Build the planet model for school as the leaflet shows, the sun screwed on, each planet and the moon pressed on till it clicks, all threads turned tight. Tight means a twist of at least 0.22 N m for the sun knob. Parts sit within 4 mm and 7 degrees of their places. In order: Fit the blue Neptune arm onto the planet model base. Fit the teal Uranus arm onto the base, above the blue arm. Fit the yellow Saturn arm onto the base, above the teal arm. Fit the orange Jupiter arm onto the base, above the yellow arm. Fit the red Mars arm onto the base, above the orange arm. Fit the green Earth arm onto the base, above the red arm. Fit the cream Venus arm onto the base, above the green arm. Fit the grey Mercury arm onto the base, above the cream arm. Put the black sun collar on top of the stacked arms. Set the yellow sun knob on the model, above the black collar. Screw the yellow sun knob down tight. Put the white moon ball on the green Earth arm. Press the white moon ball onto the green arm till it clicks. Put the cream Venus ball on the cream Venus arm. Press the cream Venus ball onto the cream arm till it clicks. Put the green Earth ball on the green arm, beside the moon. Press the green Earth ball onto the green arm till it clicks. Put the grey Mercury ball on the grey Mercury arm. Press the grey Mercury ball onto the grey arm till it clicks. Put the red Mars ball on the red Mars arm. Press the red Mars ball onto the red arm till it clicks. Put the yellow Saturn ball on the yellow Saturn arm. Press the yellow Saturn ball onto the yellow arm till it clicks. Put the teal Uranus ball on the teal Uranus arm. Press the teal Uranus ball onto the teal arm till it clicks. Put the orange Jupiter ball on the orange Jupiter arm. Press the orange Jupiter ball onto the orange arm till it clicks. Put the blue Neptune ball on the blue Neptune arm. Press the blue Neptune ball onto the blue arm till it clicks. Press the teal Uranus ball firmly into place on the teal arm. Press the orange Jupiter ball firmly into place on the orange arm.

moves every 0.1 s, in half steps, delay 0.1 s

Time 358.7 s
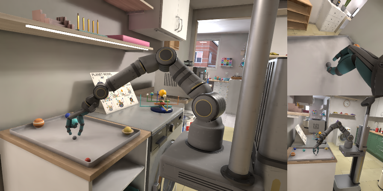C510 R429580428500599488400500504014t513521605i513558605m506537562e524495441

Ri500495500
R502506499t499504500i500495500
Rt499504500i500495500
Rt500501500i500498500
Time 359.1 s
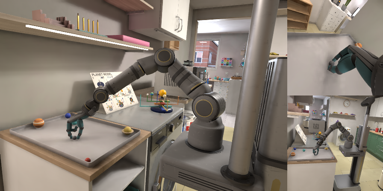C510 R429582427500599488400500505007t513525605i513553606m506537562e523496441

Rt501505498i501495498m500500499
Rt501506498i501493498m500500497
Rt501508498i501492498
Rm500500497
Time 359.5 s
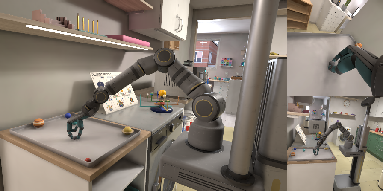C510 R429582427500599488400500505006t513526604i513551605m506537560e523496441

Rm500500497
hold
R501494502
R501484502m500500497
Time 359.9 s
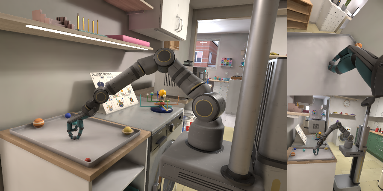C510 R429582427500599488400500505006t513526604i513551606m506537557e523496441

R503468505
R511450512500502500500
R528438528500508500500
R548434549500514500500
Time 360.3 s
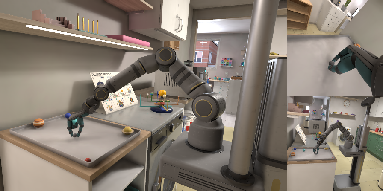C510 R430577428500599488400500505006t513526604i513551606m506537554e526493441

R570440577500520500500
R586450599500526500500
R590460621499532498500
R582466638499534498500
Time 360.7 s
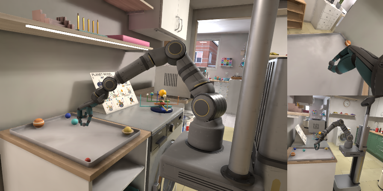C510 R441568440498599488401500516005t513526604i513551606m506537554e539484442

R576468649499534498500e570484523
R576468656500534500500
R585468660500536500500
R595468659500536500500
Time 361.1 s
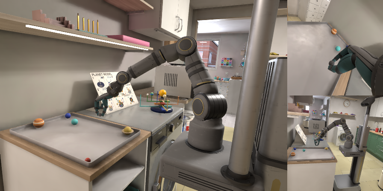C510 R453563463496599488406500534005t513526604i513551606m506537554e550482445

R608468658499536498500
R619468653499534498500
R628468650500534500500
R635468644500534500500e567498503
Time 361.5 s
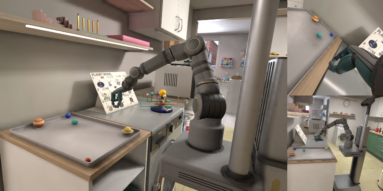C510 R470558488494599489415500552005t513526604i513551606m506537554e561481447

R639468637500536500500e565500502
R645468627499536498500
R648468616499536498500
R652468607502534499500
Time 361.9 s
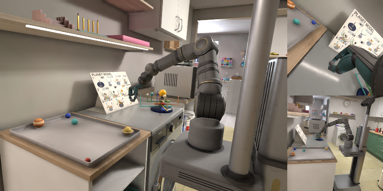C510 R492553510491599490426500568005t513526604i513551606m506537554e571481446

R651468595502534499500
R650468583502534499500
R640470569499534498500
R626472556499532498500
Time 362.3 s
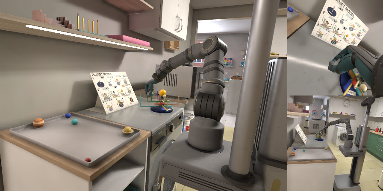C510 R516548525490599493440500580005t513526604i513551606m506537554e578480444

R600476542499526498500
R574482528500518500500
R546488517500512500500
hold
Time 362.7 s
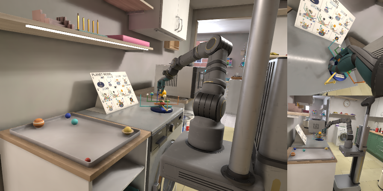C510 R532544531489599494452500588005t513526604i513551606m506537554e580480442

hold
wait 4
R498500501
R496502501
hold
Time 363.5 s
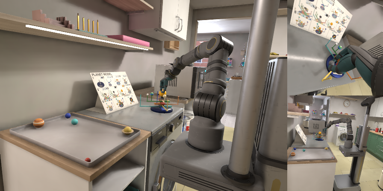C510 R534544532489599494453500589005t513526604i513551606m506537554e580480441

hold
hold
hold
B500496500
B499484500
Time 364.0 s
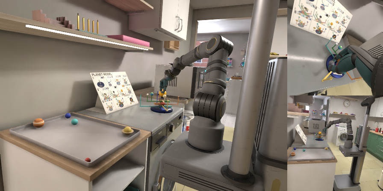C510 R533544532489599494453500589005t513526604i513551606m506537554e580480442

R501500502 B499468500
B498454500
B498446500
B497447500
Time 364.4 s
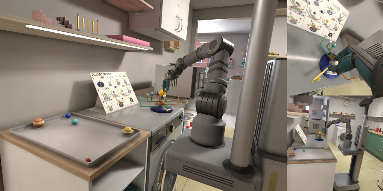C510 R542544547489599494453500589005t513526604i513551606m506537554e589480456

B498455500
B499468500
hold
hold
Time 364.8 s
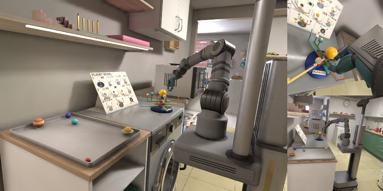C510 R550544559489599494453500589005t513526604i513551606m506537554e596480468

hold
hold
hold
hold
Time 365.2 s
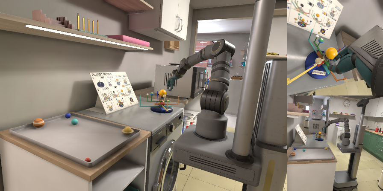C510 R549544558489599494453500589005t513526604i513551606m506537554e595480468

hold
R501502510500508500500
R502504524500516500500
R505510544500532500500
R507518560500544500500t502507499
